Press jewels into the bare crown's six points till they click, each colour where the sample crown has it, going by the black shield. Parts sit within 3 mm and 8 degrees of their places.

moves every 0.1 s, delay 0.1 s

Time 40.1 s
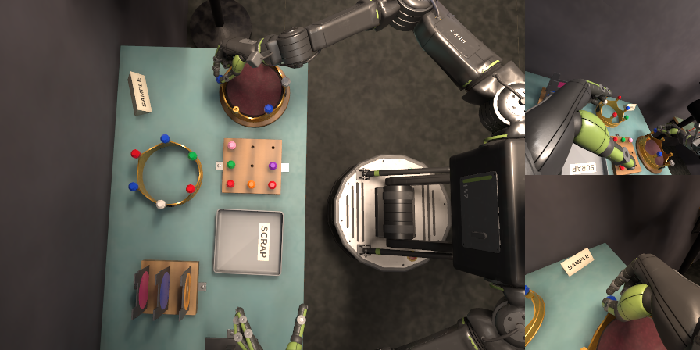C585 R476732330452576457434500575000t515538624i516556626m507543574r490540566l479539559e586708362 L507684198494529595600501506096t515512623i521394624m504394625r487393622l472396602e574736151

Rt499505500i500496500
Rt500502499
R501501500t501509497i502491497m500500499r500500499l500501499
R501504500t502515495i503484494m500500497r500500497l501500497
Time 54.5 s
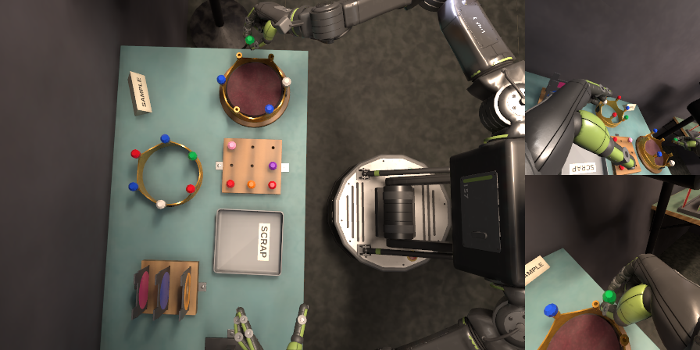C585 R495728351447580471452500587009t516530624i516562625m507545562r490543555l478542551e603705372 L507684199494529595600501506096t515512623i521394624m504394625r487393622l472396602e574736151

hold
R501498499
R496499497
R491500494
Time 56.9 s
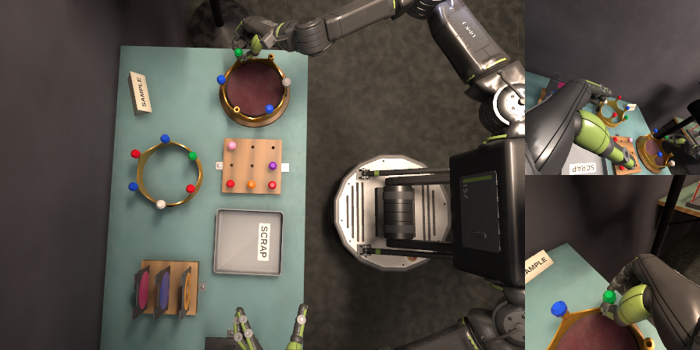C585 R487737347447580471452500587010t516529625i516563625m507545562r490543555l478542551e596707368 L507684199494529595600501506096t515512623i521394624m504394625r487393622l472396602e574736151

Rt500496500i500504500
R502494499t500494500i500506500m500499503r500499502l500499501
R502488499m500499507r501496504l501498505
R501485499t499498500i499504500m500498507r500499505l500498503
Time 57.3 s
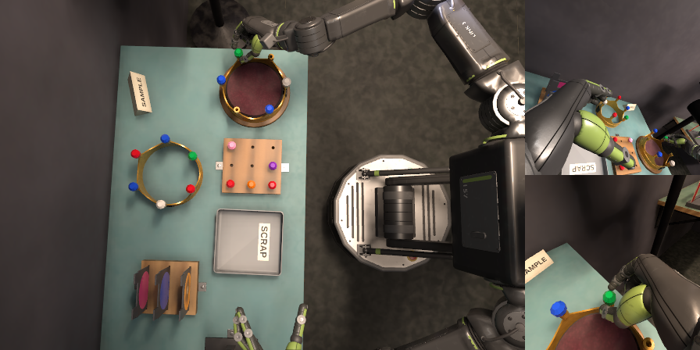C585 R487735347447580471452500587018t515524625i516568626m507544565r490542557l478541552e596706368 L507684199494529595600501506096t515512623i521394624m504394625r487393622l472396602e574736151

R501486499m500499507r500499503l501498505
R501491499m499500505r500500506l500500503
Rm500500502
Rm500501502r500499505l500500502
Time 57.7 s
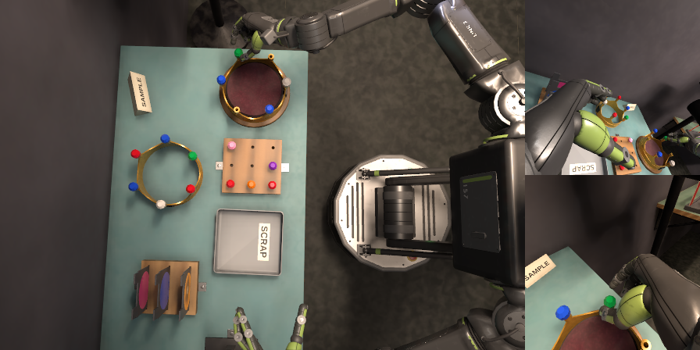C585 R487732347448580471451500587018t515523625i515570625m506543572r490540564l478540557e596705368 L507684198494529595600501506096t515512623i521394624m504394625r487393622l472396602e574736151

Rm500501502r500500502
hold
Rl501500501
Rt500506500i500495500l501499502
hold
Rt500506500i500495500l500500501
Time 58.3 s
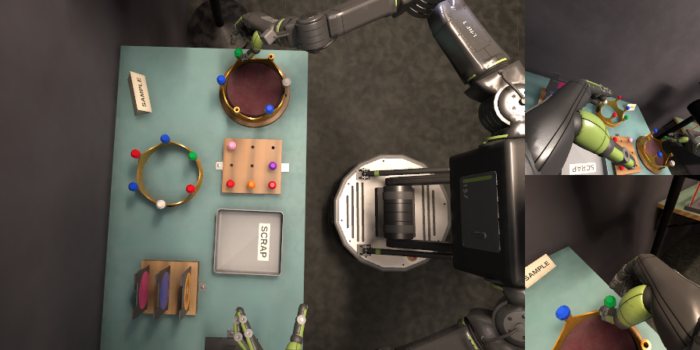C585 R487732347448580471451500587015t515526625i515568626m506544574r490540566l479539559e596705368 L507684198494529595600501506096t515512623i521394624m504394625r487393622l472396602e574736151

Rt500505500i500495500
Rt500505500i500495500
Rt500505500i500494500
Rt500505500i500494500
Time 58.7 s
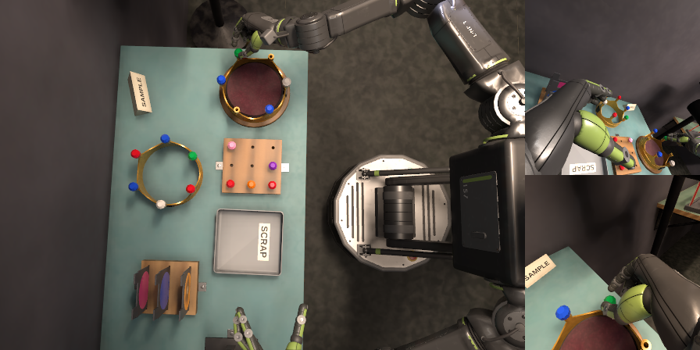C585 R487732347448580471451500587006t515532625i515562626m506544574r490540566l479539560e596705368 L507684199494529595600501506096t515512623i521394624m504394625r487393622l472396602e574736151

Rt500505500i501494500
Rt500505500i501494500
Rt500505500i501494500
Rt500505500i501494500
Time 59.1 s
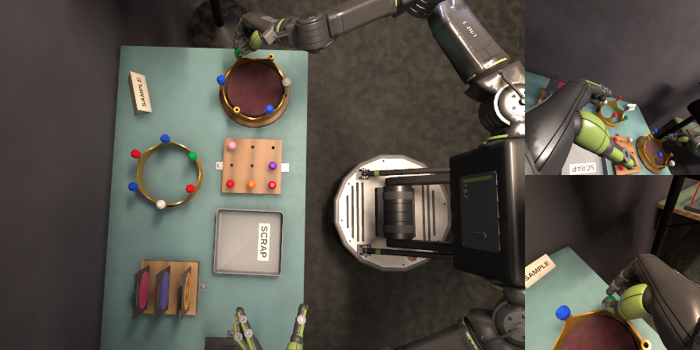C585 R487732347448580471451500587000t515539625i516555626m506544574r490540566l479539560e596705368 L507684199494529595600501506096t515512623i521394624m504394625r487393622l472396602e574736151

Rt501505498i501495498
R501500500t501510496i502489496m500500498r500500498l500500498
R501502500m500500497r500500497l501500497
R501506500t500505499i500495499m500500497
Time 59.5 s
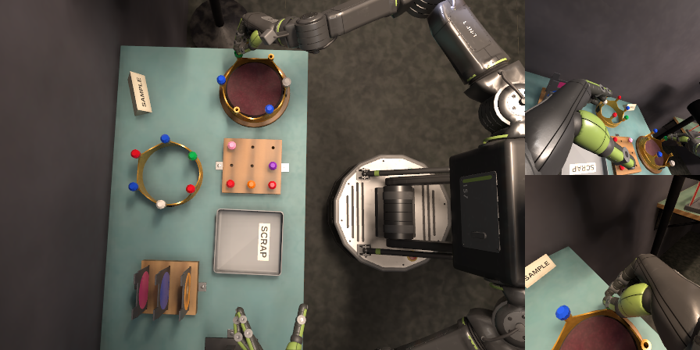C585 R487732347448580471451500587000t515542624i517552625m506544573r490540564l479539558e596706368 L507684198494529595600501506096t515512623i521394624m504394625r487393622l472396602e574736151

R501511499m500500497r500500497l501500497
R502516500t500507498i500492497m500500497
R501521500t500509497i501490496m500500497r500501498l500501498
R501524500t500511496i502489496m500500497r500501498
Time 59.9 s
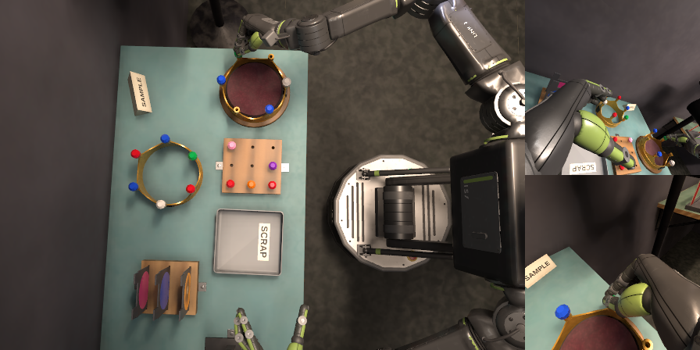C585 R487733347445578471451499587000t516541625i516553626m506544569r490540561l479540555e596707369 L508684198494529596600501506096t515512623i521394624m504394625r487393622l472396602e574736151

R501525500t500512496i502487495l500501499
R500516500t500513495i502486495m500500498r499501498l500501498
R500500500t500514495i502485494m500500498
R500492500t501515494i503484493r500501498
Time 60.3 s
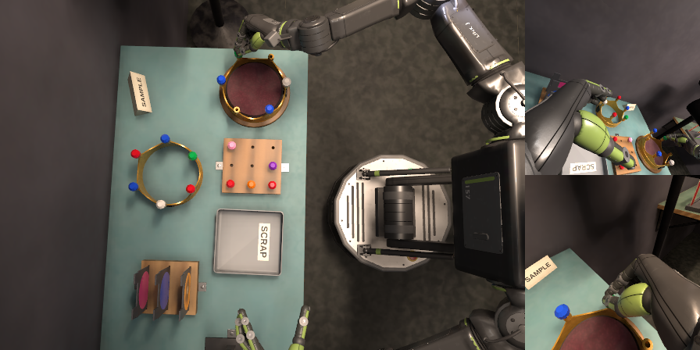C585 R487733347446579471451499587000t516542624i516553626m506544566r490541559l478541553e596706368 L507684198494529595600501506096t515512623i521394624m504394625r487393622l472396602e574736151

R501492500t501516494i503483493m500501498r500501498l500500499
Rt501515495i502485494l500500499
Rt501515494i500484493l500500499
Rt501516493i500483492m500500499r500501499
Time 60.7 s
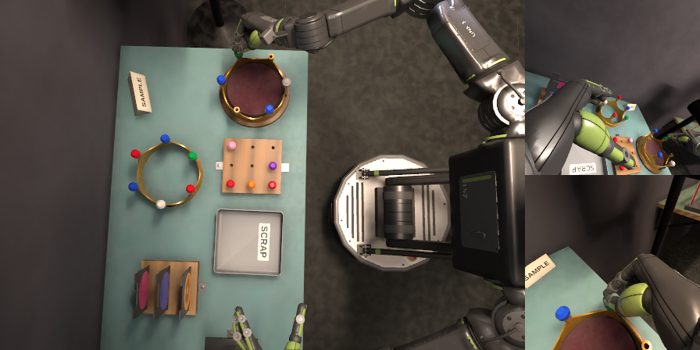C585 R487731347448580471452500587000t515543624i519552626m506545564r490542557l478541552e596706368 L507684199494529595600501506096t515512623i521394624m504394625r487393622l472396602e574736151

Ri501482492m500500499r500501499l500501499
Rt502517493m500500499r500501499
R500499500m500500499
Rt501509497i500490496m500501497r500501498l500501498
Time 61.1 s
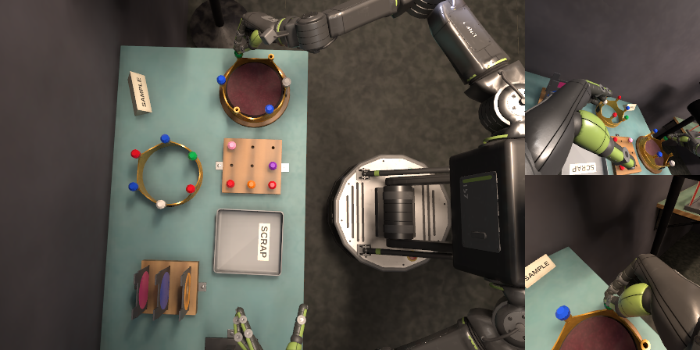C585 R487731347448580471451500587000t515543624i519551626m506545563r490543556l478542551e596706368 L507684198494529595600501506096t515512623i521394624m504394625r487393622l472396602e574736151

Rt500502499i498496499m500500499r500500499l500500499
Ri499497499m500499502r500499501l501499501
Rm500499504r500498503l501498503
R501498499t501503499m500499504r500499502l500499501
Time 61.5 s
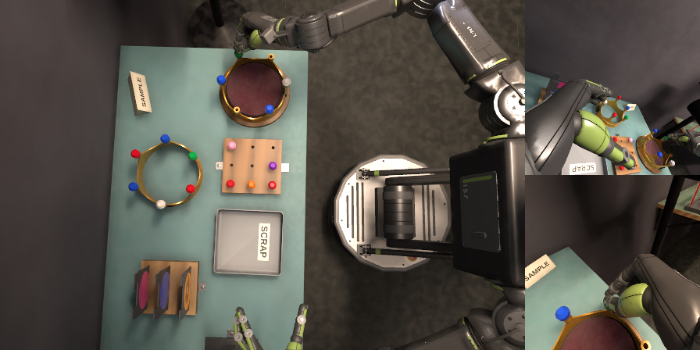C585 R487731347448580471451500587000t514541624i517552626m506544563r490543556l478542551e596706368 L507684198494529595600501506096t515512623i521394624m504394625r487393622l472396602e574736151

R502495495t501497499i500502500m500500504r500500503l500500501
R504492487t500487500i498513501m500500506r500500504l501498503
R508492474t500480500i498521500m500500506r500499503l501499505
R513493461m500500506r500497504
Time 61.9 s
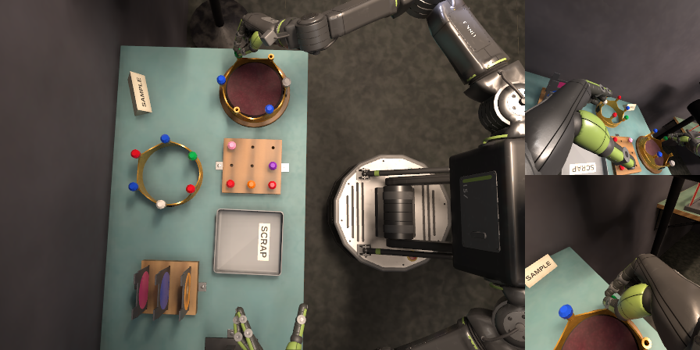C585 R488730344448580471451500587002t515535624i516558626m506544569r490542560l478540554e594705367 L507684199494529595600501506096t515512623i521394624m504394625r487393622l472396602e574736151

R515495452m500500502r500498504l500500502
R516497448501499499500m500500502r500499504l500500502
R516498447r500500502
R516498447r500501502l500500502e477498482
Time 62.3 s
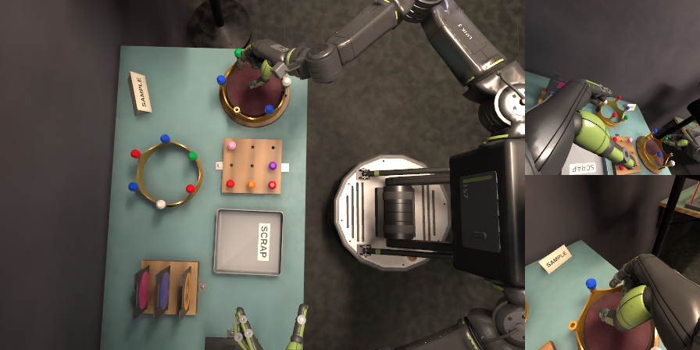C585 R495728320448581471451500587023t515521624i515573626m506544574r490540565l478540558e588705363 L507684198494529595600501506096t515512623i521394624m504394625r487393622l472396602e574736151

R517499447500500499500e475497479
R517499448t500501500e474498476
R517499447i500499499e472500471
R516499447501500499500e471497467
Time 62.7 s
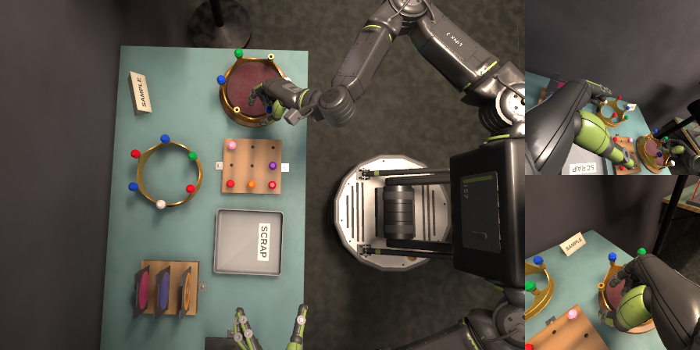C585 R501728300449581471451500587023t515521624i515573626m506544574r490540566l478540559e577705353 L507684198494529595600501506096t515512623i521394624m504394625r487393622l472396602e574736151

R516502446e472488466
R516504448e475477465 Le499502500
R515513452l501499500e479475464
R514523458500500499500e482482464
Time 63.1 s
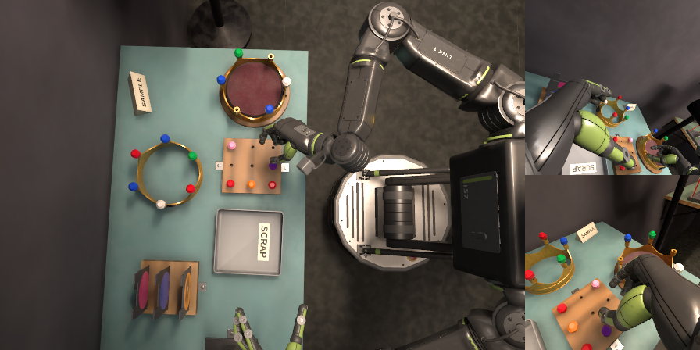C585 R507730277450582472451499587022t515521624i515572625m506544574r490541566l478540559e566697338 L507684198494529595600501506096t515512623i521394624m504394625r487393622l472396602e574736151

R510533469e486499471
R506537482e491508480
R504531492500499499500e496502490
R502520498
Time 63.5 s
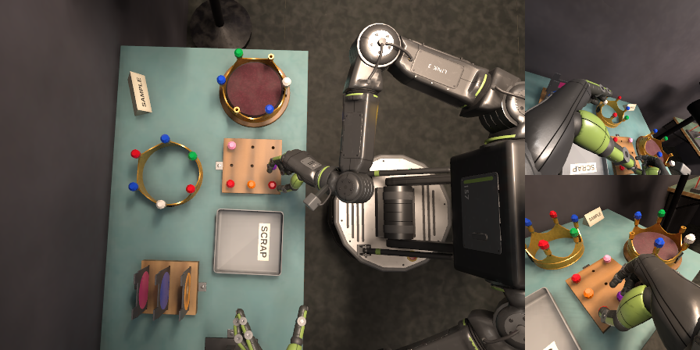C585 R511745264451583473451500587022t515521624i515572625m506544574r490540566l479539559e561697328 L507684198494529595600501506096t515512623i521394624m504394625r487393622l472396602e574737151

R501507501
hold
hold
R501499501
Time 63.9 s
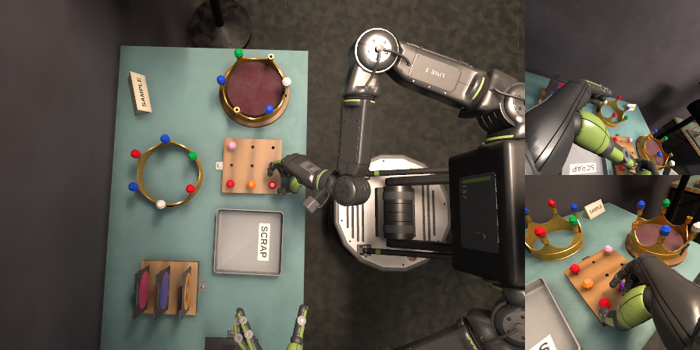C585 R511748264451583473451500587022t515521624i515572625m506544574r490540566l479539559e561697328 L507684198494529595600501506096t515512623i521394624m504394625r487393622l472396602e573737151

hold
hold
R502499502
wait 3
R499502499
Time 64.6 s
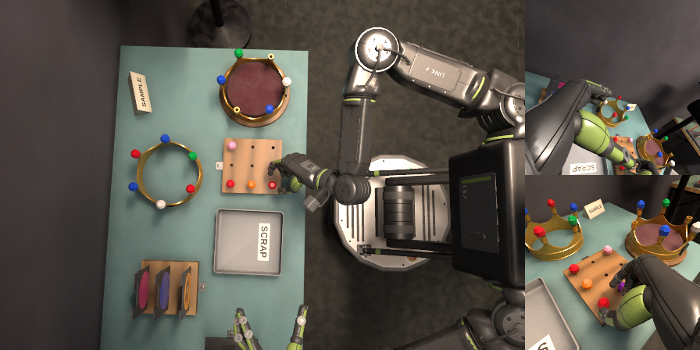C585 R511748264451583472451500587022t515521624i515572625m506544574r490540566l479539559e561697329 L507684198494529595600501506096t515512623i521394624m504394625r487393622l472396602e573737151

R497506498
R496512497
R497516497
R499514498
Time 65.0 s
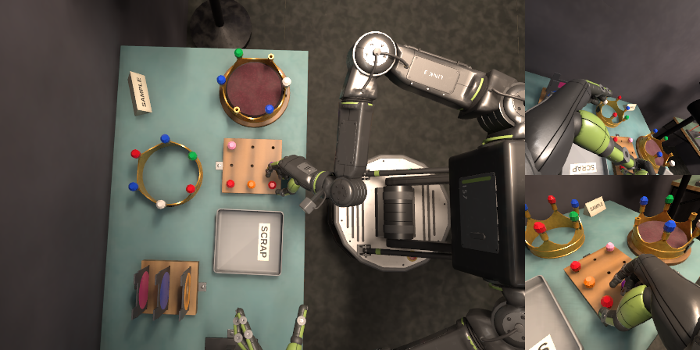C585 R509753263451583473451500587022t515521624i515572625m506544574r490540566l479539559e560700327 L507684198494529595600501506096t515512623i521394624m504394625r487393622l472396602e573737151

R500509500
R501505501
hold
hold
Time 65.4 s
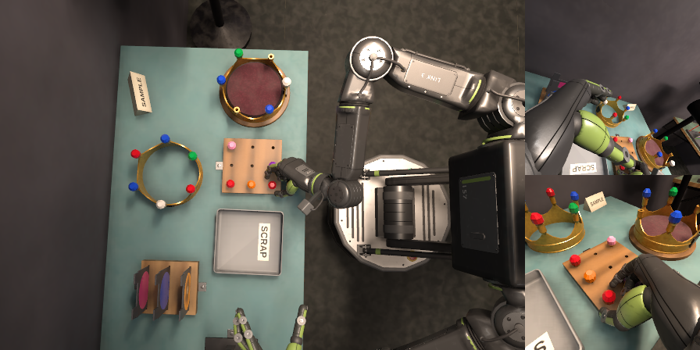C585 R509756263451583473451500587021t515522624i515572625m506544574r490540566l479539559e560702326 L507684198494529595600501506096t515512623i521394624m504394625r487393622l472396602e573737151

Rt500504500i499497500
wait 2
Rt500503500i500496500
Rt500503500
Ri500496500
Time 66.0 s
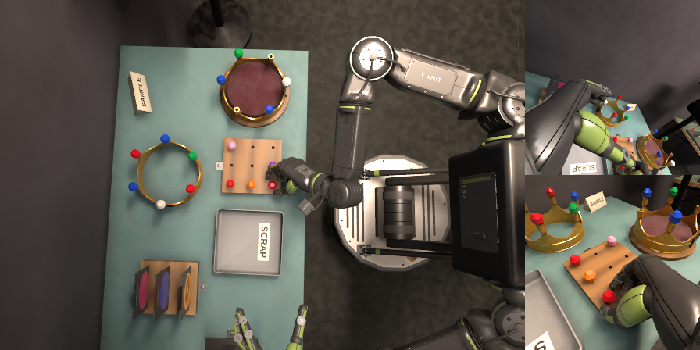C585 R509756263451583473451500587014t515527624i515568625m506544574r490540566l479539559e560702326 L507684198494529595600501506096t515512623i521394624m504394625r487393622l472396602e573737151

Rt500503500i500496500
Rt500503500i500496500
Rt500503500i500496500
Rt500504500i500496500
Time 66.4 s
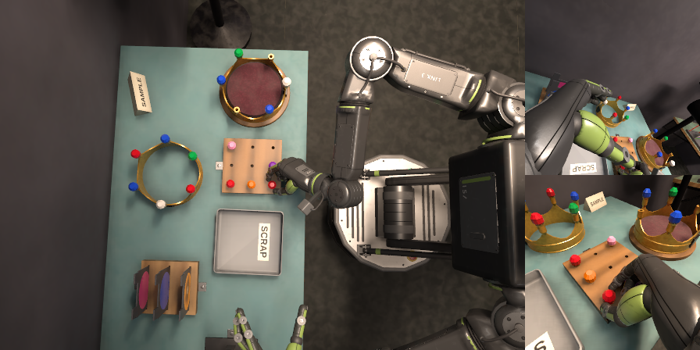C585 R509756263451583473451500587011t515529624i515565625m506544574r490540566l479539559e560702326 L507684198494529595600501506096t515512623i521394624m504394625r487393622l472396602e573737151

Rt500504499i501495499r500500499
Rt501511497i502489497m500500497r500500497l500501498
R501498500t502516495i503484494l500500497
R501492500m500500497r500500497l501500497
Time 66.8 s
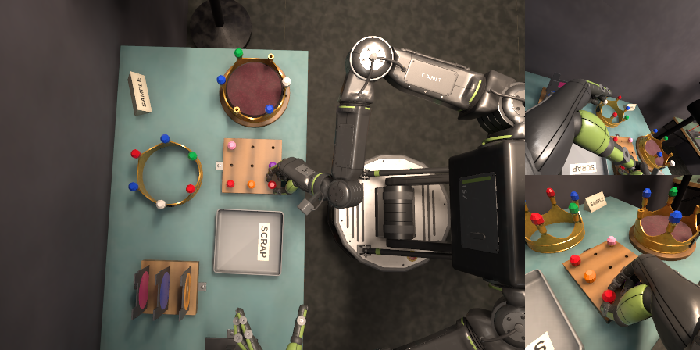C585 R509756263451583473451500587008t515530624i516563625m506544572r490540564l479539557e560702326 L507684198494529595600501506096t515512623i521394624m504394625r487393622l472396602e573737151

R501483501t501517495i502484495m500500497r500500497l501500498
R501469502m500500497l501501498
R501457503500501500500t502517495m500500497r500500497l500500498
R501449509m500500497l500500498
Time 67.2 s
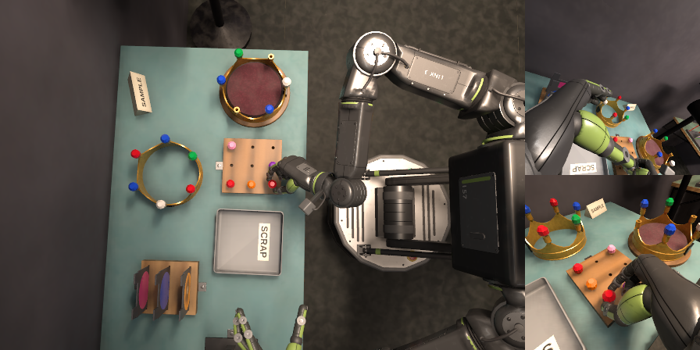C585 R509744263451583473451500587008t515531624i515563625m507544569r491540561l479540555e561695327 L507684198494529595600501506096t515512623i521394624m504394625r487393622l472396602e573737151

R502448517m500500497r499500497l500500498
R503456531
R504468543m500500497r500501497l500501498
R505480551
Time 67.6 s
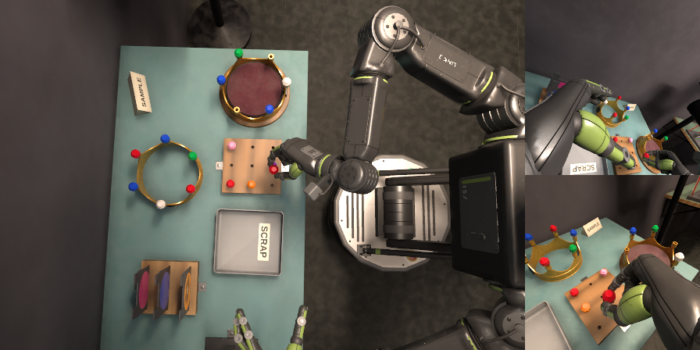C585 R510724278451583473451500587008t515531624i515563625m507544565r490541558l479540552e568686339 L507684198494529596600501506096t515512623i521394624m504394625r487393622l472396602e573737151

R505490555
R505497556m500501498r499501499l500501499
R505499557
R505500557
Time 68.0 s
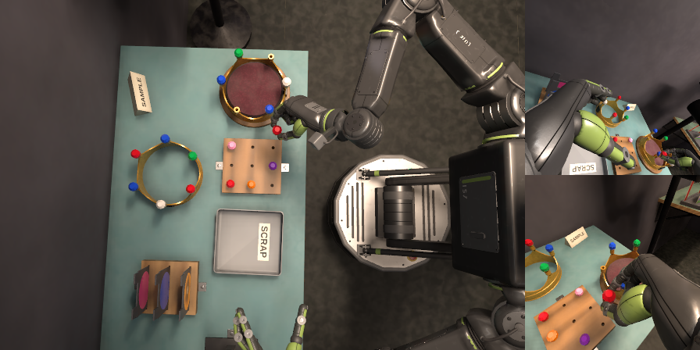C585 R512723299451583473451500587009t515531624i515563625m507545563r490542557l478541551e583688358 L507684198494529595600501506096t515512623i521394624m504394625r487393622l472396602e573737151

R505500557r500501499l500501500e542508534
R505500556500500499500e542507529
R505499556
R505500556
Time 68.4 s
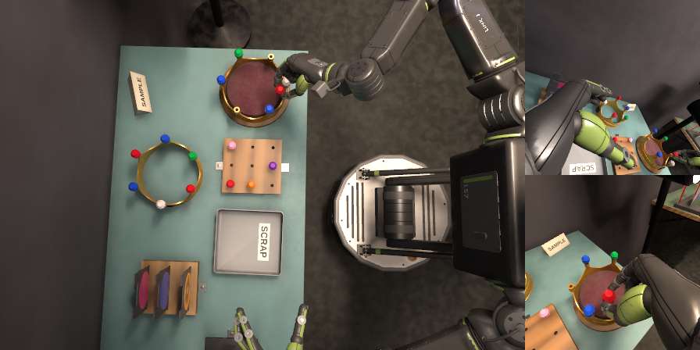C585 R514723327451583473451500587009t515531624i515563625m507545562r490542556l478542551e602692371 L507684198494529595600501506096t515512623i521394624m504394625r487393622l472396602e574736151

R505501555
R504504552
R504506545
R503508530
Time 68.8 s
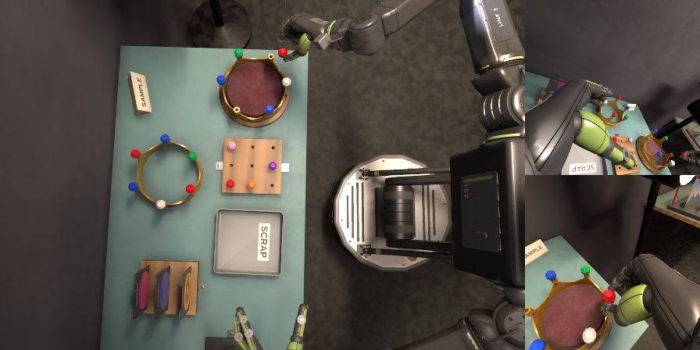C585 R515725347451583473451500587009t515531624i515563625m507545562r490542556l478542551e617697377 L507684199494529595600501506096t515512623i521394624m504394625r487393622l472396602e574736151

R502509515
R501505505
hold
R501499499
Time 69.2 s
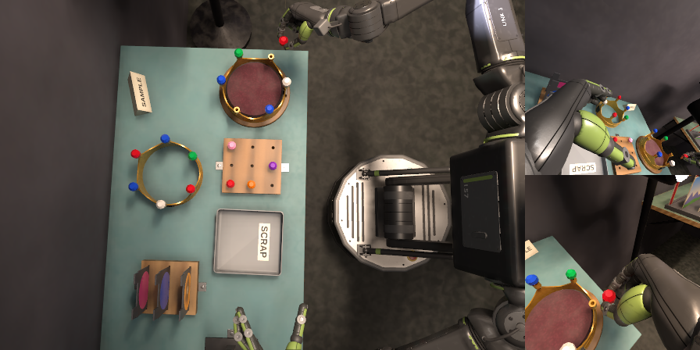C585 R515728351451583473451500587009t515531624i515563625m507545562r490542556l478542551e620698377 L507684199494529595600501506096t515512623i521394624m504394625r487393622l472396602e574736151

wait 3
R501498498
R501498497
hold
hold
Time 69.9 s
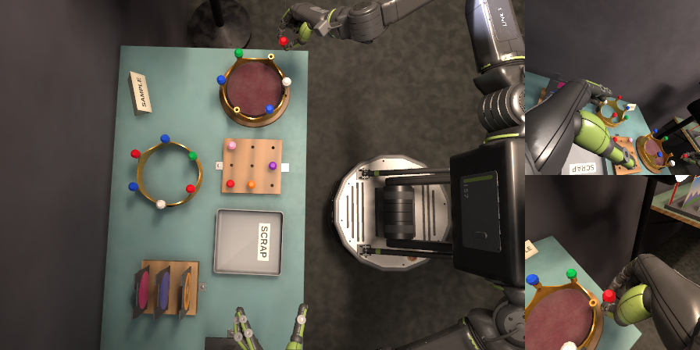C585 R515728351451583473451500587009t515531624i515563625m507545562r490542556l478542551e619698377 L507684199494529595600501506096t515512623i521394624m504394625r487393622l472396602e574736151

hold
R496499496
R490500493
R485503490
R483506489
